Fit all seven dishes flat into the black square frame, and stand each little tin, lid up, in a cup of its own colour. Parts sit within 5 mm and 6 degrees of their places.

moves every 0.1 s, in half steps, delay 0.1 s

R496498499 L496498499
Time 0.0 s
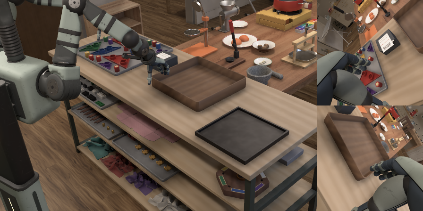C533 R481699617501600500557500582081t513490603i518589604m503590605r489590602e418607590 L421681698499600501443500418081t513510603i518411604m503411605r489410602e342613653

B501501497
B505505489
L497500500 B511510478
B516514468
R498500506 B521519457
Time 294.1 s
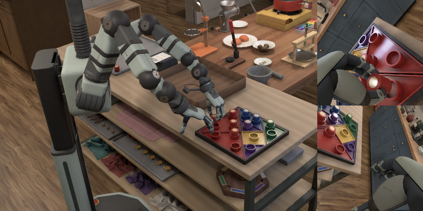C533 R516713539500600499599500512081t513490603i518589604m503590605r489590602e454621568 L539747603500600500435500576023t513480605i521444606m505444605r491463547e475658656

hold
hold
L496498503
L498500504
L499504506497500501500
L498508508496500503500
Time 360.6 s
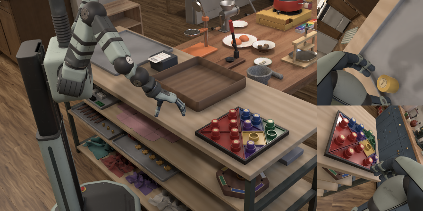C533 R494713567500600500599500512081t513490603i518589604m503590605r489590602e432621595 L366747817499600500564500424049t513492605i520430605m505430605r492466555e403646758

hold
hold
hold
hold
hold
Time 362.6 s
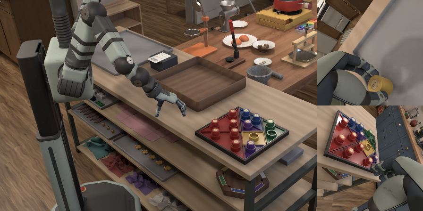C533 R493712568500600499599500512081t513490603i518589604m503590605r489590602e432621596 L366754819500600499564500424025t513481605i520444606m505444606r492466555e402651761

L498470499t501485496i499506498m500506497
L499456497t501485496i499508498m500508497
L507442495500502500500r500500498
L519432494500506500500r500500498
L551438487500514500500r500500498
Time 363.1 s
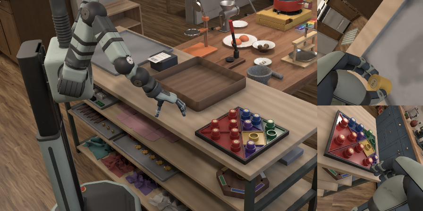C533 R493712568500600499599500512081t513490603i518589604m503590605r489590602e432621596 L369739819500600500562500421023t513480604i520444605m505444605r492466551e404643755

L581452480500524500500
L598472473500530500500r500500498
L604486469500530500500
L604492466500530500500
L602492465501532498500r500499499
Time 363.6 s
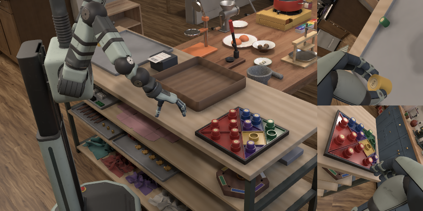C533 R494713568500600499599500512081t513490603i518589604m503590605r489590602e432621596 L397734811499600500538500407023t513480604i520444605m505444605r492466549e415635742

L604492462499534497500
L601492458498532499500
L601492454500534500500
L601492454501534498500r500499499
L598494450501534498500
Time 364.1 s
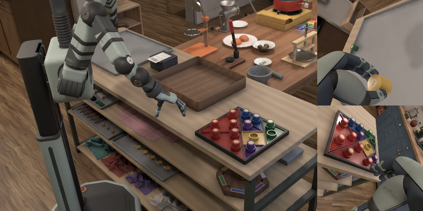C533 R493713568500600499599500512081t513490603i518589604m503590605r489590602e432621596 L425732799500600500507500400023t513480604i520444605m505444605r492465547e423631730

L594494448500534500500
L594494446498536499500
L594494441499536497500
L590494440501536498500
L589496437500536500500
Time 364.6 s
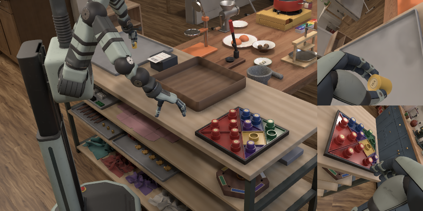C533 R493713568500600499599500512081t513490603i518589604m503590605r489590602e432621596 L448732785500600500477500403023t513480604i520444605m505444605r492464547e429630718

L587496431500536500500
L585496428498536499500
L581496426498536499500
L577496424501536498500
L575498421501536498500
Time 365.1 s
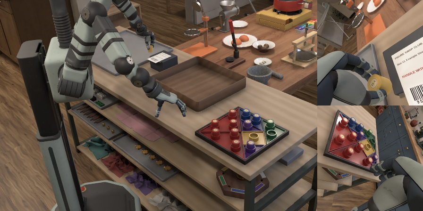C533 R493713568500600499599500512081t513490603i518589604m503590605r489590602e432621596 L472731766500600500445500416023t513480604i520444605m505444605r492464547e432630706

L574498418498538499500
L570498416498538499500
L564500416500536500500
L561500412501536498500
L560498409499536497500
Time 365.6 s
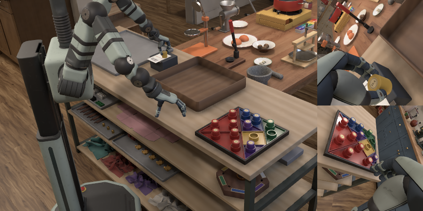C533 R493713568500600499599500512081t513490603i518589604m503590605r489590602e432621596 L491732742500600501420500440023t513480604i520444605m505444605r492464547e435632696

L557498408498536499500
L552500403500536500500e505506485
L549500401500536500500e504504497
L548500403498536499500e506506501
L544500401498534499500e511510492
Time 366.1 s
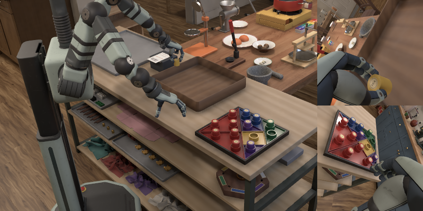C533 R493713568500600499599500512081t513490603i518589604m503590605r489590602e432621596 L507732713499600500403499474023t513480604i520444605m505444605r492464547e436633692

L540502397499534497500e512512495
L536502395501534498500e513514495
L533502396500534500500e516516499
L531502397498534499500e519520494
L527502395498534499500e520524496
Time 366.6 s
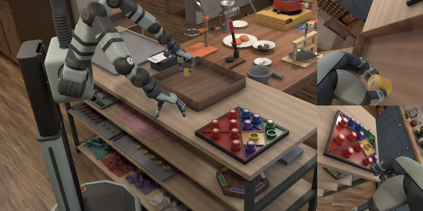C533 R493713568500600499599500512081t513490603i518589604m503590605r489590602e432621596 L516733687500600500400500503023t513480604i520444605m505444605r492464547e439636690

L524502396500532500500e521526493
L521504394498532499500e524530492
L520504392498532499500e527534491
L517504397500530500500e527538486
L513504406501526498500e522538482
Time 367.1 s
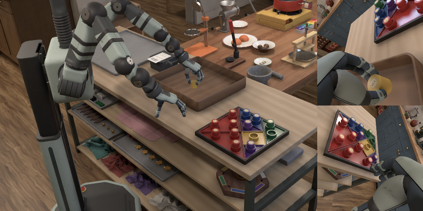C533 R494713568500600499599500512081t513490603i518589604m503590605r489590602e431620596 L523735655499600500406499535023t513480604i520444605m505444605r492464547e445644687

L508504419499522497500e520536486
L506502438498518499500e517530488
L502502459498512499500e513524491
L499502479498506499500e508516497
Le504508500
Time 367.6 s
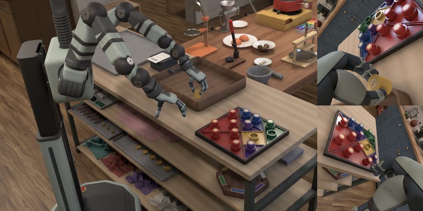C533 R493713568500600499599500512081t513490603i518589604m503590605r489590602e431621596 L524736642500600500411500546023t513480604i520444605m505444605r492464547e448651684

hold
hold
L497498501
hold
L496498503
L496498504
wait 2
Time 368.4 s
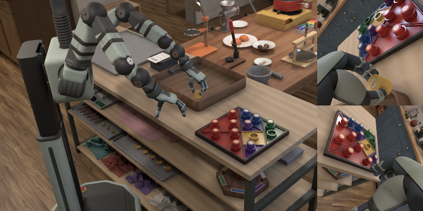C533 R493713568500600499599500512081t513490603i518589604m503590605r489590602e431621596 L524736642500600499411500546023t513480604i520444605m505444605r492464547e448650684

hold
B501498500
B506491500
B512482500
B519472500
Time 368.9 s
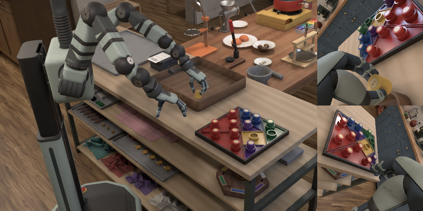C533 R496712565500600499599500513081t513490603i518589604m503590605r489590602e435621592 L526735640500600499411501546023t513480604i520444605m505444605r492464547e451650681

B524464501
B529457501
B532452500
B535447500
L497498501 B536446501
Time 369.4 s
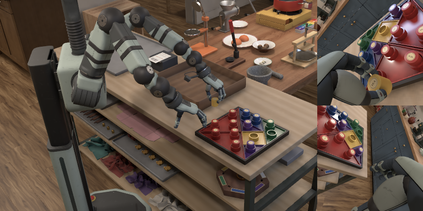C533 R516713543500600499599500513081t513490603i518589604m503590605r489590602e454621571 L546736617500600499411500546023t513480604i520444605m505444605r492464547e470650659

B536446501
B535448500
B534450500
B530455500
B526460501
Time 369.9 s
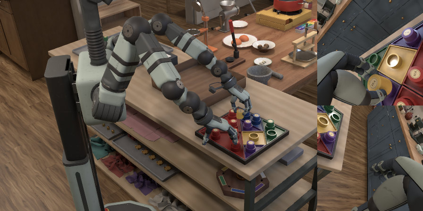C533 R540713515500600499599500513081t513490603i518589604m503590605r489590602e475620546 L570736590500600500411500545023t513480604i520444605m505444605r492464547e492650634

B521469501
L494496504 B515478500
B508488500
hold
hold
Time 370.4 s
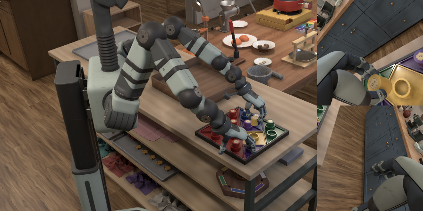C533 R546713508500600499599500513081t513490603i518589604m503590605r489590602e483620537 L576736583500600500411500545023t513480604i520444605m505444605r492464547e500650625

hold
hold
hold
hold
hold
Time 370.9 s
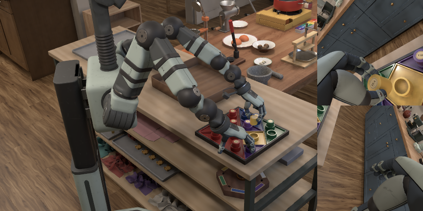C533 R546713508500600500599500513081t513490603i518589604m503590605r489590602e484621536 L576736583500600500411500545023t513480604i520444605m505444605r492464547e500650625

hold
L496522496e514524503
L498546486e522542500
R500500500 L499552488502500501500e521542495
L500542496t500486497i499509497r499499500e514534498
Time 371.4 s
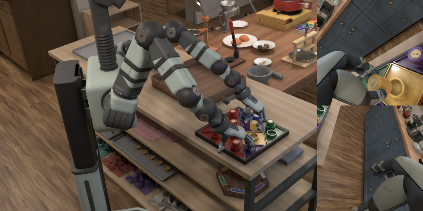C533 R546713508500600499599500513081t513490603i518589604m503590605r489590602e484621536 L576745581499600500411499545023t513480604i520444605m505444605r492464547e503656625

L497524501e510522503
hold
hold
hold
hold
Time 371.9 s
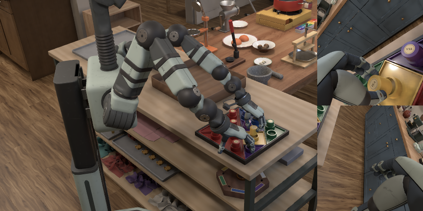C533 R546713508500600499599500513081t513490603i518589604m503590605r489590602e484620536 L576747581500600500411500545023t512481605i520445605m505445605r491464547e504658625

L501502498502500501500t502485496i498507498
L500506496504500500500
L499508497504500500500e506518496
L497510501
L496510503
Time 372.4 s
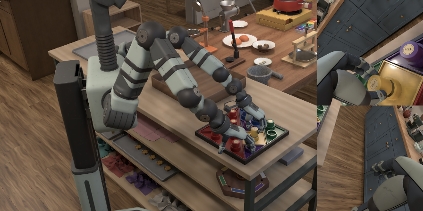C533 R546713508500600499599500513081t513490603i518589604m503590605r489590602e484621536 L576749580499600503411498545023t512480604i520445605m505445605r491464547e505661624

L498510504
L499510502
L497510501
L497508501
L497504501
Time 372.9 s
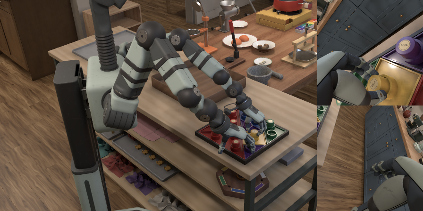C533 R546713508500600499599500513081t513490603i518589604m503590605r489590602e484621536 L577752580499600503411498545023t512481604i520445605m505445605r491464547e506663624

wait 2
Lt502488498i499506499m500506498
L496500503t501495499i500502499m500502499
L496498503t500501500i500499500m500499500
hold
L497496501t500501500i500499500m500499500
L497492501m500499500
L497480501t500502500i500497500m500497500
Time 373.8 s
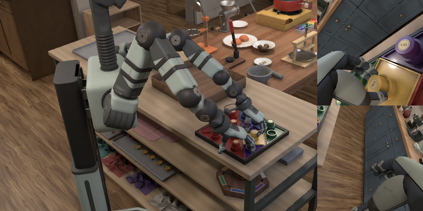C533 R546713508500600499599500513081t513490603i518589604m503590605r489590602e484621536 L576752580499600503411498545027t512483605i520443605m505443605r491464547e505663624

L496470507500498500500t500506500i500494500m500493500r500501502
L490466529500494500500t500508500i500490500m500490500r500501504
L479468555500488500500t500508500i500490500m500490500r500501504
L473476581500482500500t500505500i500493500r501501505e488458556
L467484598500480500500t500502500e487462567
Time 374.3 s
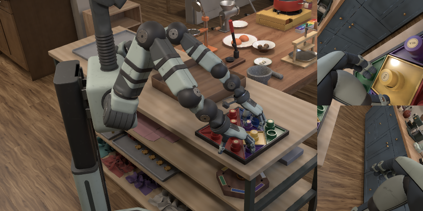C533 R546713508500600499599500513081t513490603i518589604m503590605r489590602e484621536 L574745588499600503408498540046t512491605i520432605m505432605r491465551e503653631

L463488606498478499500r500501504e480462566
L462490604498476499500i500499500r500501502
L462490604499476502500
L460492603499476502500
L460492603500476500500
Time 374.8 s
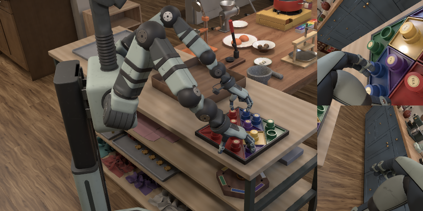C533 R546713508500600499599500513081t513490603i518589604m503590605r489590602e484621536 L564742619499600501401498516049t512492605i520430605m505430605r492466555e496643649

L459490605502476501500
L457490604500478500500
L455492603500478500500
L455492598500476500500
L453492599500476500500
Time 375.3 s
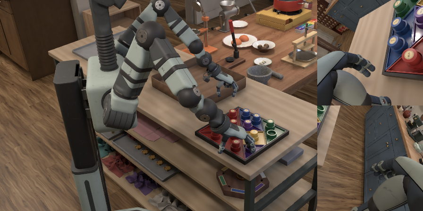C533 R546713509500600499599500513081t513490603i518589604m503590605r489590602e484621536 L554740645499600501400499496049t512492605i520430605m505430605r492466555e485637664

L453494599500476500500
L451496598500476500500
L451496598500476500500
L449496598500476500500e449502553
L448494595502476501500e448504550
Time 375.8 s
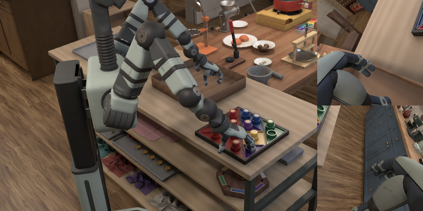C533 R546713509500600499599500513081t513490603i518589604m503590605r489590602e484621536 L540738675499600500404499471049t512492605i520430605m505430605r492466555e472636679

L447494597502476501500e447504543
L447496597500476500500e445504538
L446496594500476500500
L444494595500476500500
L443494592500478500500
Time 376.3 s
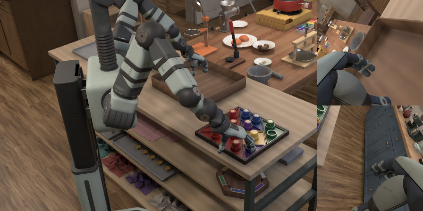C533 R546713509500600499599500513081t513490603i518589604m503590605r489590602e484621536 L527737699499600500412499452049t512492605i520430605m505430605r492466555e456637690

L441496591500478500500e471492504
L441496591500476500500e497480483
L441494591502476501500e512480477
L440496589502476501500e520488479
L437496590500476500500e526494484
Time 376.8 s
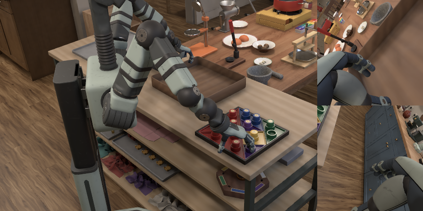C533 R546713509500600499599500513081t513490603i518589604m503590605r489590602e484621536 L509736727499600500426499432049t512492605i520430605m505430605r492466555e453633687

L437494590500476500500e530502490
L435496590500476500500e532508498
L433498590500474500500e530518506
L435496586501476498500e509522518
L433498585501476498500e492526530
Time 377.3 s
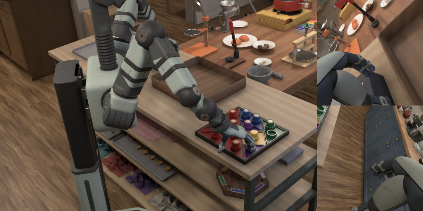C533 R546713509500600499599500513081t513490603i518589604m503590605r489590602e484621536 L492735752500600499444499417049t512492605i520430605m505430605r492466555e459636688

L429500585500476500500e496530531
L429500585502476501500e493534532
L430500581502476501500e480536535
L430502581500476500500e474540538
L433512576501478498500
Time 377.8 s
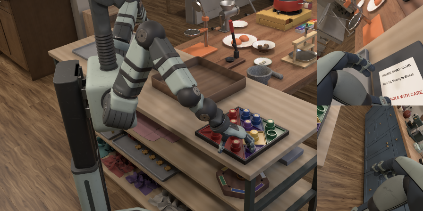C533 R546712509500600499599500513081t513490603i518589604m503590605r489590602e484621536 L474735776500600499464499407049t512492605i520430605m505430605r492466555e454646698

L437528569503480499500
L449544553502484501500
L460550540502488501500
L471540528501490498500
L479526521501492498500
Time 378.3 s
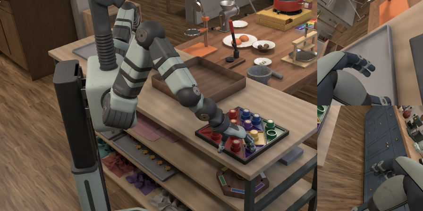C533 R546712509500600499599500513081t513490603i518589604m503590605r489590602e484621536 L461746790500600499477499403049t512492605i520430605m505430605r492466555e448660707

L488510510
hold
L497498496502500501500
hold
hold
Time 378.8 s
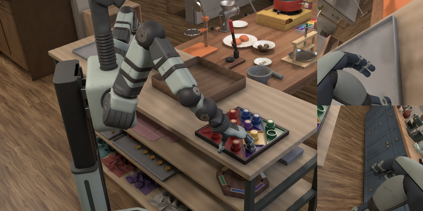C533 R546713509500600499599500513081t513490603i518589604m503590605r489590602e484621536 L460748792500600500479500402049t512492605i520430605m505430605r492466555e447663708

hold
hold
L500498496
hold
L500496496
hold
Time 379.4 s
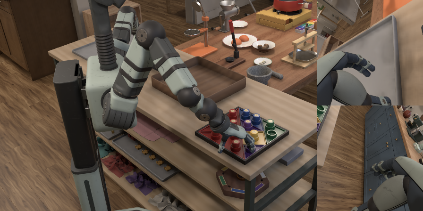C533 R546713509500600499599500513081t513490603i518589604m503590605r489590602e484621536 L460748791500600500479500402049t512492605i520430605m505430605r492466555e448662708

hold
hold
B499502500
B495507500
B490515500
B486522500
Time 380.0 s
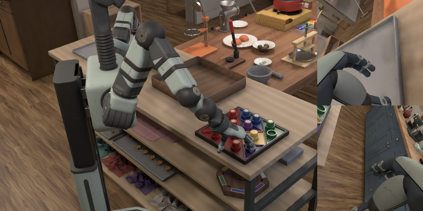C533 R543713512500600500599500513081t513490603i518589604m503590605r489590602e481621539 L457747794500600500479500402049t512492605i520430605m505430605r492466555e445662710

B481530500
B477536501
B473542501
B469547501
B466552500
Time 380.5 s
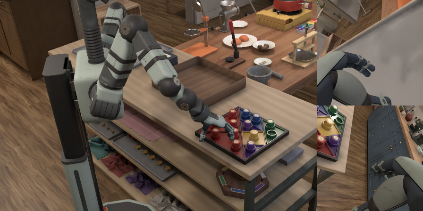C533 R526713533500600499599500513081t513490603i518589604m503590605r489590602e466621558 L439748815500600500479500402049t512492605i520430605m505430605r492466555e429662729

B465555500
B464556501
B463558501
B462559501
B463557501
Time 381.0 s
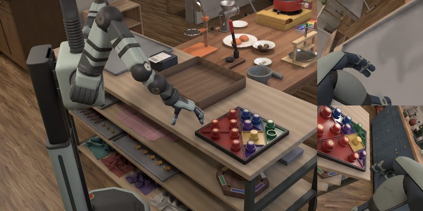C533 R502712562500600499599500514081t513490603i518589604m503590605r489590602e442621586 L415748844500600500479500402049t512492605i520430605m505430605r492466555e405662757

B464555501
B466552500
B470547500
B472543501
B476537501
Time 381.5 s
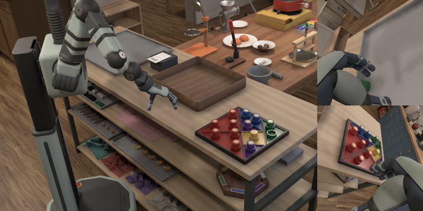C533 R483712584500600499599500514081t513490603i518589604m503590605r489590602e421621611 L395748866500600500479500402049t512492605i520430605m505430605r492466555e383662782

B480531500
B485524500
B489517500
B495508500
hold
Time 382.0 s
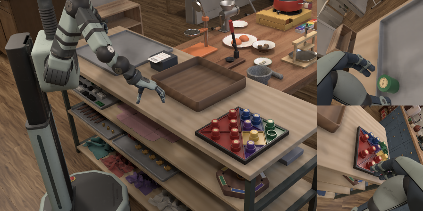C533 R473712595500600499599500514081t513490603i518589604m503590605r489590602e412621621 L386748877500600500480500402049t512492605i520430605m505430605r492466555e374662792

hold
hold
hold
hold
hold
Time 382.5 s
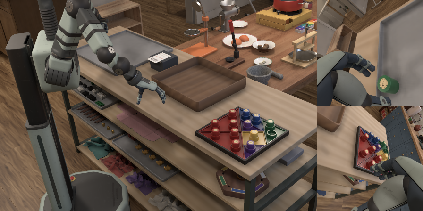C533 R474712595500600499599500514081t513490603i518589604m503590605r489590602e412621622 L386748877500600500480500402049t512492605i520430605m505430605r492466555e374662793

L497498496
hold
hold
hold
L503502499t500497500i500504500m500503500
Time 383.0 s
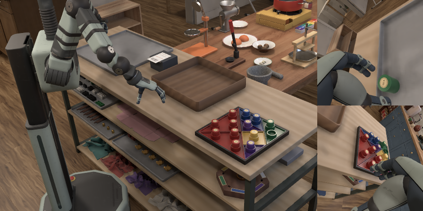C533 R474713595500600499599500514081t513490603i518589604m503590605r489590602e412621622 L386748876500600500479500402049t512492605i520430605m505430605r492466555e374662793

L507506499501502503500t500495500i500505500m500505500
L505512498i500505500
L501518498500500500500t500496500i500505500m500505500
L499520497t500496500i500505500m500505500
L498516499t500496500i500504500m500505500
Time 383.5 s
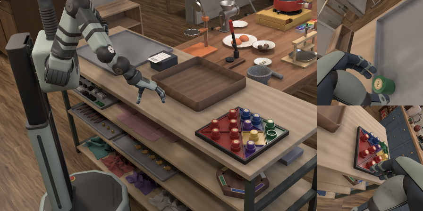C533 R474713595500600499599500514081t513490603i518589604m503590605r489590602e412621622 L388753876499600500479500402035t513485605i520438605m505438605r492466555e375665794

L498510499t500496500i500504500m500505500
L497506496t500495500i500504500m500505500
Lt500495500i500504500m500505500
L499500497t500495500i500504500m500505500
L499498497t500500499i500504500m501500500
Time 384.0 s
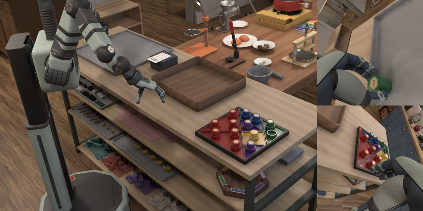C533 R474713595500600499599500514081t513490603i518589604m503590605r489590602e412621622 L387754877499600500479500402026t513481605i520443605m505443605r492466555e375667794

L499496497t500495499i500501500m500501499
L499490497t501489497i499502499m500504498r500500498
L498482499t501483496i499505498m500507497
L496468498r500500497
L497456496t501486497i499507499
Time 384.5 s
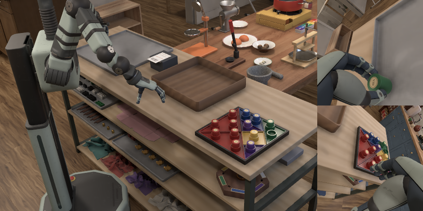C533 R474713595500600499599500514081t513490603i518589604m503590605r489590602e412621622 L387750877499600500479500402024t513479604i520443605m505443605r492466553e375665793

L502440492500502500500r500500498
L511432483500504500500r500500498
L529436461500510500500
L547450434500516500500r500500498
L559468420500518500500
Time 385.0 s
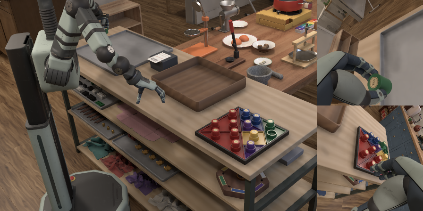C533 R474712595500600499599500514081t513490603i518589604m503590605r489590602e412621621 L395735866499600501471500404023t513479604i520443606m506443605r492466550e379650786

L564482414500520500500r500499498
L564490414500520500500
L561492415500520500500
L562492413498522499500
L562492413498522499500r500499499
